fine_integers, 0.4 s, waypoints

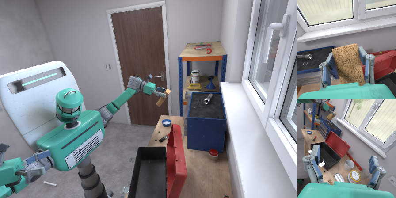R 368 -307 544, 56 82 -12, 82 -53 24, 116. L 544 341 542, 95 13 -29, 16 -99 7, 60. Base. Camera 930 -483 950, -48 77 -43, 87 48 -11
36779,-30661,54417,-16907,-11707,-17006,11600,54426,34089,54210,-24787,-2613,-18541,6011,0,0,0

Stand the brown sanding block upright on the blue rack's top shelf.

36781,-30626,54447,-16912,-11709,-17008,11600,55286,42753,66925,-21193,-1008,-22935,5069,0,10,-1
